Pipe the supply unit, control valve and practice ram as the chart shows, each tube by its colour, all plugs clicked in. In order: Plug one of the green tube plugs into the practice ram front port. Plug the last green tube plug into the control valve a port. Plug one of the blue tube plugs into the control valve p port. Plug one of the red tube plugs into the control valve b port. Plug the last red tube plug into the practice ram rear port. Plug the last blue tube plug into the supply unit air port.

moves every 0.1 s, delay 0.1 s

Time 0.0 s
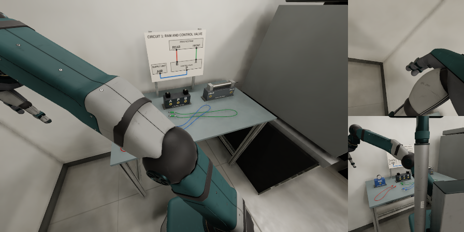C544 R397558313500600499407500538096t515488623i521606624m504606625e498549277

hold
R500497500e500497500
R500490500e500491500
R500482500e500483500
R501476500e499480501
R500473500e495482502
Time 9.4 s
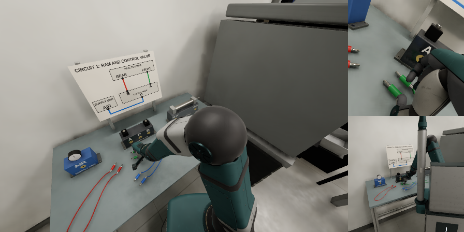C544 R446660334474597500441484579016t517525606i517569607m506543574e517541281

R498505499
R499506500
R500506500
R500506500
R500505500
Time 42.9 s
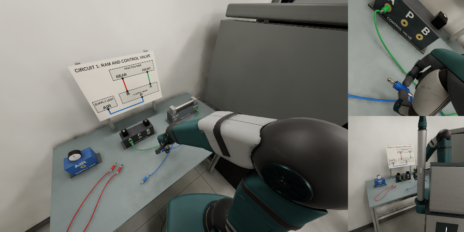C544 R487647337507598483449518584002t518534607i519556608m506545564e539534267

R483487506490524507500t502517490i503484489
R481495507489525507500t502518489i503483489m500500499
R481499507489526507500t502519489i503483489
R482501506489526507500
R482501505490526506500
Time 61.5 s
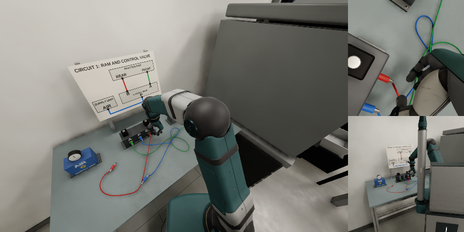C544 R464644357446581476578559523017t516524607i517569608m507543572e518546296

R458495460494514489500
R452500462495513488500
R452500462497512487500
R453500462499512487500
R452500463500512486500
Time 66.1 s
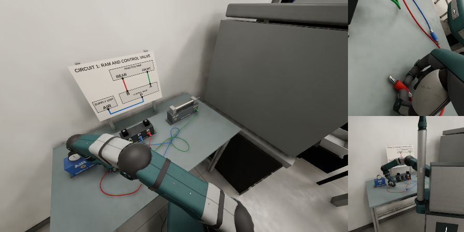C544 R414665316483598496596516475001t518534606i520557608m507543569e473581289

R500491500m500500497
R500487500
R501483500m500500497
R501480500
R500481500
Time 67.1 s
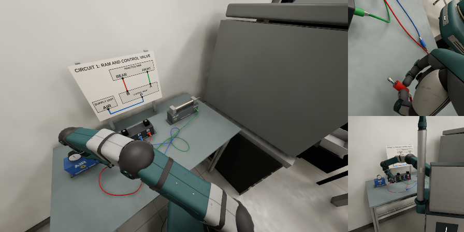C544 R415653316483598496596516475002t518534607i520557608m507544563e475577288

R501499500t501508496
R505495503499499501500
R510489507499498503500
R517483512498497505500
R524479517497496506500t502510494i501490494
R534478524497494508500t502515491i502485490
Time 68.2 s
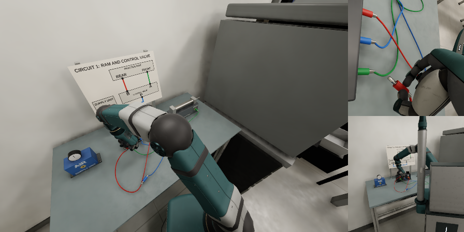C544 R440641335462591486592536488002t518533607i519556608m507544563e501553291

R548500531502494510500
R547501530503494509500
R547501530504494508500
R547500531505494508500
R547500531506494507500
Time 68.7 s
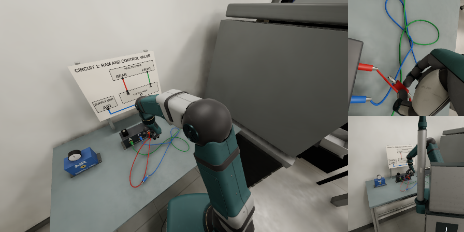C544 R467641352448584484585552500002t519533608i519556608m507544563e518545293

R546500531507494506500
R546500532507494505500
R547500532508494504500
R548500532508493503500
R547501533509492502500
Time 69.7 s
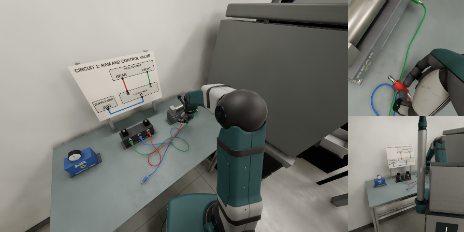C544 R513647385443581489571556542002t519533608i519556608m507545563e537544300

R497523508504491499500
R497514505503494499500
R498509503502497500500
R499504501501499500500
hold
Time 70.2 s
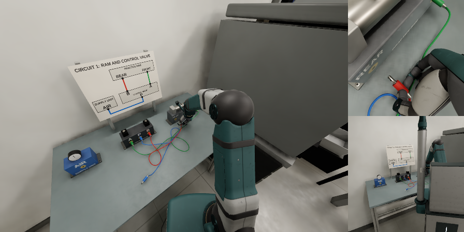C544 R512658389446583486565551556002t519533608i519556608m507544563e536548307

R500500500
hold
R500500501
R499498502497498499500
R498497504493496498500
R496496506490495498500
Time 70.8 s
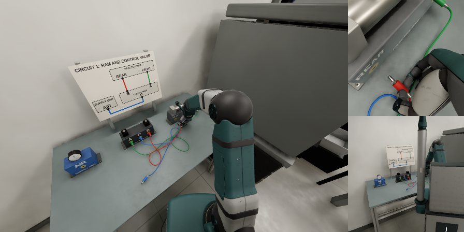C544 R512658390447583484564552556002t519533608i519556608m507544563e535549308

R495496507489495497500
R494496508490495498500
R495496507492496498500
R496498506495497499500
R497499505
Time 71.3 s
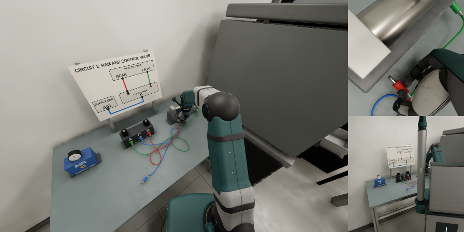C544 R510656393452581466562559552002t519533608i519556608m507545563e533555315

R497500504
R497500504
R497500504
R497500503
R498500502
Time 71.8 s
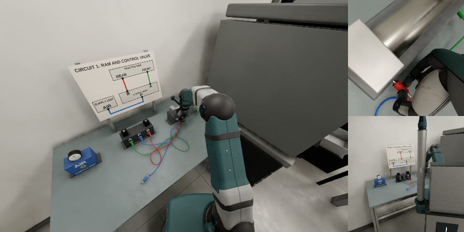C544 R508655395453580463562559552002t519533608i519556608m507545563e532558318

hold
hold
hold
R498499502500502500500
R497499503500503500500
R496499503501505500500
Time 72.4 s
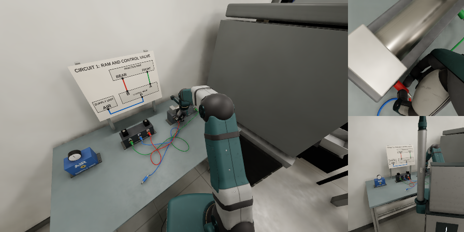C544 R507655396452580464562559551002t519533608i519556608m507544563e532558318

R496500503501507501500
R497500503502508501500
R496500505502507501500
R495499506501505500500
R495499506500502500500
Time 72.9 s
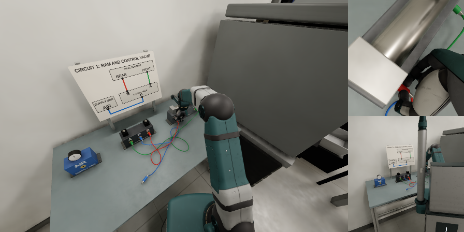C544 R506655397448581472568559544001t516534607i519556609m507544563e532558318

R495500507
R495500507
R495499508
R495499508
hold
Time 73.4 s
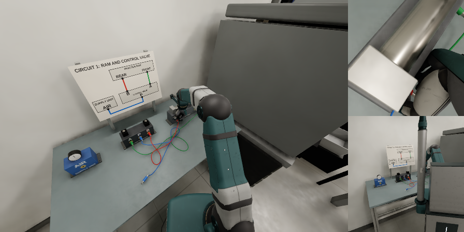C544 R504655399448581472568559543000t514536606i519557609m507545563e531559319

Rt505516491i503483488
hold
hold
R499499502t503508496i501491495
R501500499500500500500t501500500i499500500
R501500499t500498500i499502500
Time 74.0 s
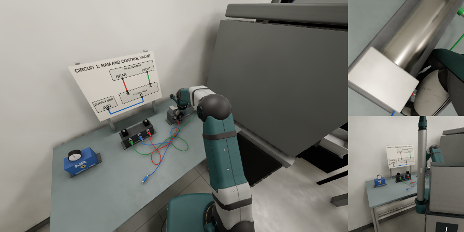C544 R504655399447581473568559543000t514536606i519557609m507545563e531559319

R502499499t500496500i500504500
R505495499500501500500t500490500i499512499m500499503
R510489498t501488501i499513499m500500506
R514481491501499500500t502493501i499508499m500498507
R516476482502495500500t502498500m499500506
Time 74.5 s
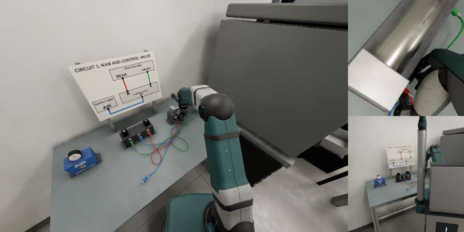C544 R507653398447581473569559543014t514526606i518567608m507544566e532557317

R509474467504487500500t502501500m499500505
R498477455505480500500m500501504
R484486449506475499500i500499500
R474495449506472499500
R470499450506471498500
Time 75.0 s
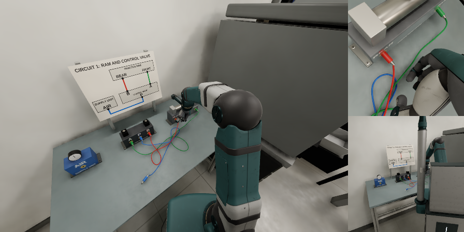C544 R508642380456583467554554564017t517524607i517570608m506544574e535543298

R469499450506470498500
R469499451506470498500
R469500452506470498500
R469500453506471498500
R469499453506471499500
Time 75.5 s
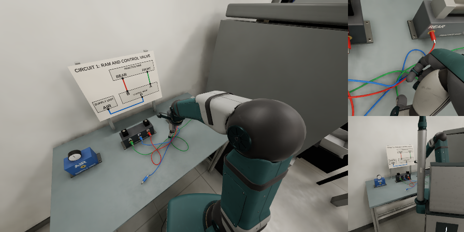C544 R494642353479589459512544589017t517524607i517569608m507544574e535536279

R469499454506471499500
R470500454506471499500
R470501454506471499500
R470501455506471499500
R471505456506471500500
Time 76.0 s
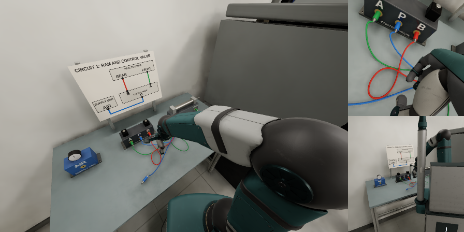C544 R480642330502594466464533587017t517524607i517569608m507544574e538534266

R472510457506471500500
R476516461506474500500
R480520468505479501500
R484520476503485501500
R488517482502489500500
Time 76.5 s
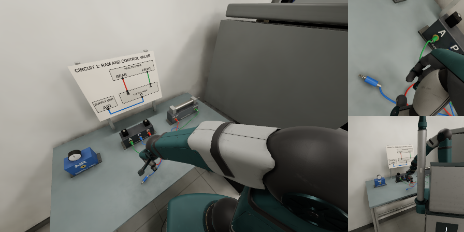C544 R470649311517597482427524564017t517524607i517569608m507544574e538534264

R492512488501493501500
R495508492501496501500
hold
hold
hold
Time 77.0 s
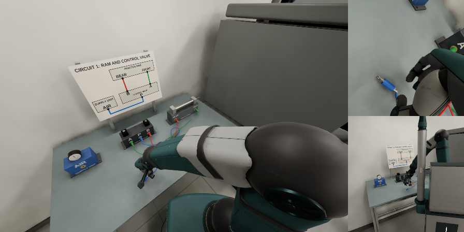C544 R466654306518597487419522555017t517524607i517569608m507544574e534534266

hold
R498503498
R497506497500499500500
R497508496500498500500
R497508496
R497509496500499500500
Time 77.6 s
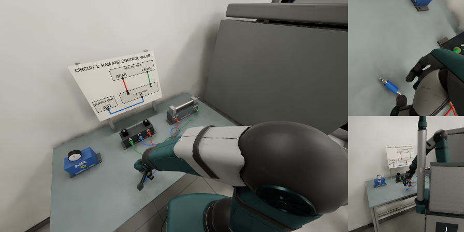C544 R465657305518597487419522554017t517524607i517569608m507544574e532535267

R498510497500499500500
R499511498
R500511499
R500509500
R500506500t501505500i500495500
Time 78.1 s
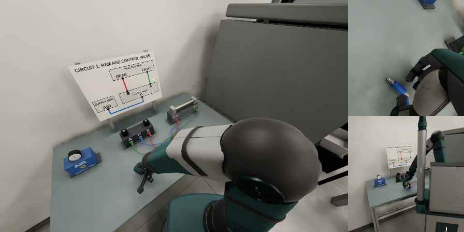C544 R464662304518597487418522552017t517524607i517569608m507544574e528536269

R500504500
R500503500
R500502500t500502500i500498500
hold
Rt499498499i500498499
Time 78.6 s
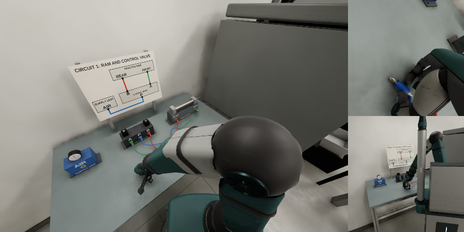C544 R464664304518597487418522552010t518529607i518564608m507544574e526536270

Rt500501498i501496498m500500498
Rt501503500i501495500m499500500
Rt501504501
Rt500504501i500496501m500500501
Rt500503500i500495500
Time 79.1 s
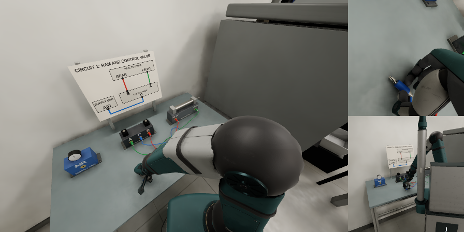C544 R464664304518597487418522552004t518532607i519559608m506544574e526536270

Rt500503500i500495500
Rt500500499i500499500
Rt500502498i500498498
Rt500504497i501495497m500500497
Rt501506497i502493496
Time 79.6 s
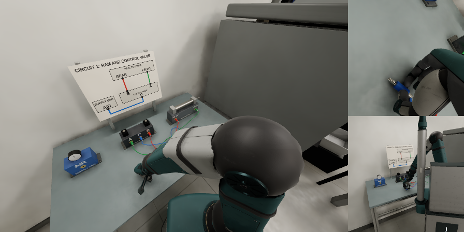C544 R464664304518597487418522552002t518533606i518557608m506544574e526536270

Rm500500497
R500501500t501507497i502492496m500500497
R500500500i501492496m500500497
R501497500i500492496m500500497
R500493500
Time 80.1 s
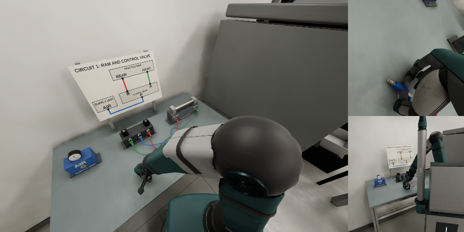C544 R464664304518597487418522552002t518533607i520556608m507544569e526536270

R500489500t500508496m500500497
R500485500
R500481500
R500480500m500500497
R500482500
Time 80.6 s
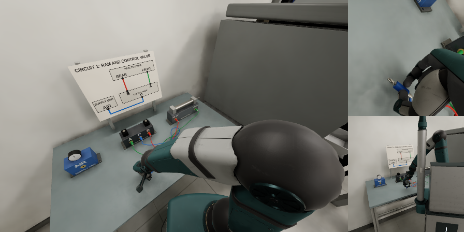C544 R464657304518598487418522553002t518533607i518556609m507544565e531535267

R500487500
hold
hold
hold
R496494500499503500500
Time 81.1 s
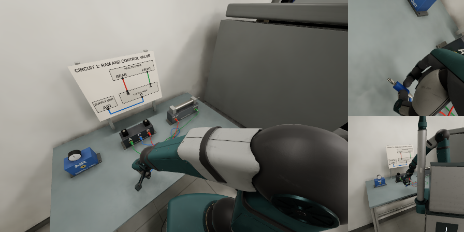C544 R464652304518598487418522552002t518533607i518556609m507544563e535534265

R491486500497506501500
R485479501495511502500t501507496i502493496m500501500
R478476501493515503500t501509495i502492495
R469480500490520504500t502514492i503487491m500501501
R462487498488524504500t502517490i503484489
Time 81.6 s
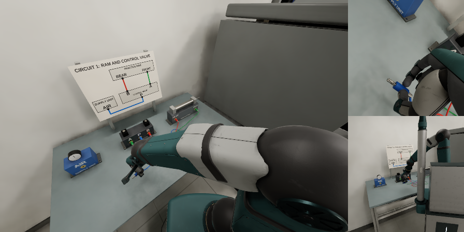C544 R456643304511596476428525565002t518534607i519556609m507545563e536534264

R459495498488526504500
R458499497488527504500t502519489i504483489m500500499
R458501497488527504500
R458501496488528504500
R459501496488528503500
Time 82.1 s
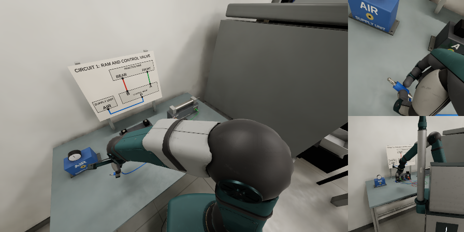C544 R433641302488588455464538585002t518533607i518556609m507545563e523537269

R459501496489527503500
R459501496489527503500
R458501495489528502500
R458500495489528502500
R459501495490528502500
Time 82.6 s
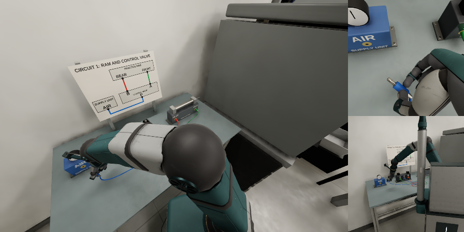C544 R410641299460577451506556583002t518533608i518556609m507545563e507543273

R462506496490528502500
R466513498491528501500
R475522503492525501500
R485528506494521501500
R493526506496516501500
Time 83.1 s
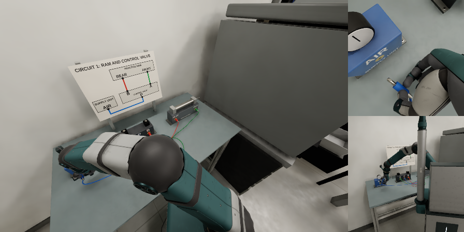C544 R392648300437569464541568561002t518533608i518556609m507545563e492553275

R496520505497511501500
R498513504498507501500
R499509503499504500500
R500504502500502500500
hold
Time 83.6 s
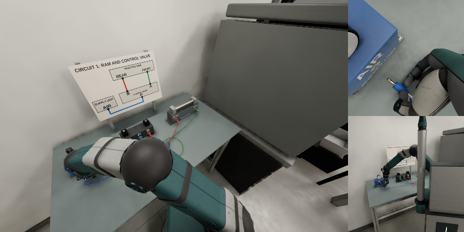C544 R390657302432567471549571551002t518533608i518556609m507545563e487558276

hold
R500500500500500500500
R500500500
hold
R499499502499501497500
R498498504498501494500
R496497506497501492500
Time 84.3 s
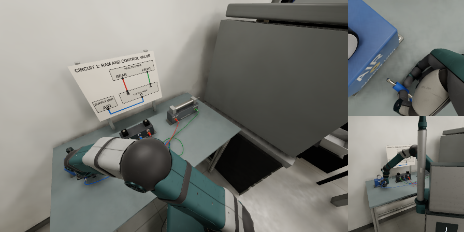C544 R389657302433568472550571550002t518533608i518556609m507545562e486559277

R496496507497502491500
R495496507497502491500
R495497507498501493500
R496498506499501496500
R497499505
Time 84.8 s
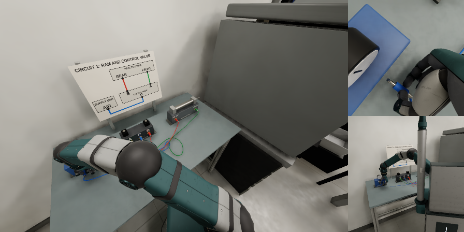C544 R388655306443576470562565545002t518533608i518556608m507545562e481565280

R497500504
R497500504
R497500504
R498500504
hold
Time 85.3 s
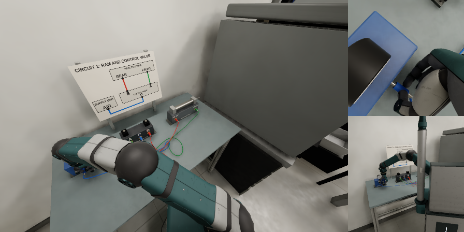C544 R386655308443577470563564544002t517533608i518556608m507545562e479568281

R499500501
hold
hold
R499499501
R498499502500501499500
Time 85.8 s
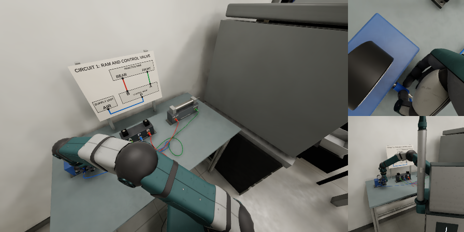C544 R385655309443577470563564544002t517534608i518556608m507545562e479568281

R497499502499503499500
R496500503499505499500
R495499504499505499500
R496499504499505498500
R495500505499505499500
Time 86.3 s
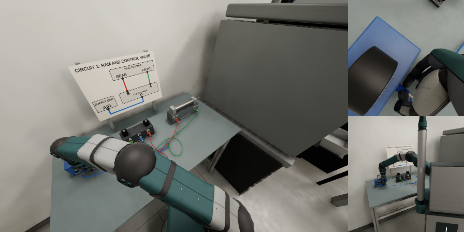C544 R384655310443577472567563540002t517534607i518556609m507545562e477571282

R495501506
R494500506
R494501506500500500500
R495503504t503512493i502488493
R496502503
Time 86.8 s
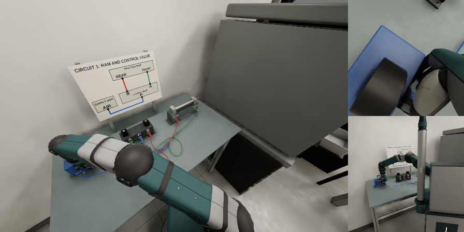C544 R383654312443578474569563536000t516540604i520550605m507545562e476574283

R496502503t501497503i499501503m500499506
Rt501502502i499501502m500499512
hold
hold
Rt502500500
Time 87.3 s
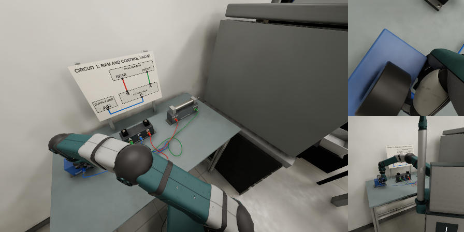C544 R382654313443578474569563536000t516541605i519551607m507543572e475575284

Ri500499500
R499502499t502495501i500505501
R501501498500499500500t501491500i498513501
R502501496500497501500t501487502i498516501
R502502494501496501500t500487503i498513501
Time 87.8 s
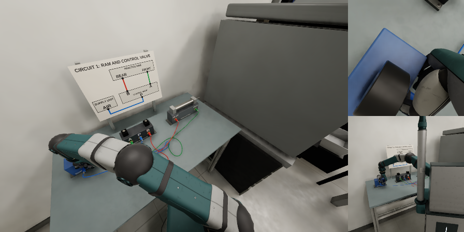C544 R383654313443578474568563537001t517536605i518559607m507544574e476574283

R503502492501494501500i499506500
R503503493501494502500t500497500
R503502494501495501500
R502501496500497500500
hold
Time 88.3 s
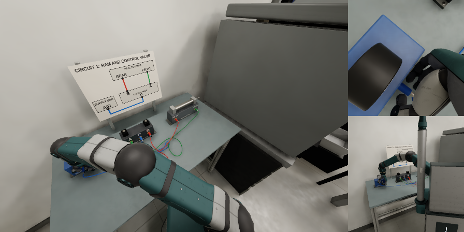C544 R384655309444577470563564544015t517526607i517568608m507544574e477570282

hold
Rt500504500i500497500
Rt500505500i500495500
Ri501495500
Ri501495500
Ri500495500
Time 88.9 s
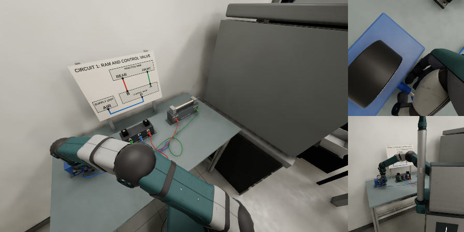C544 R384655309444577469563564544009t517530607i518564608m507544574e477570282

Rt500501500i500495500
Rt500502500i500495500
Rt501503500i501495500
Rt500504500i500500499
Rt500504500i500501500
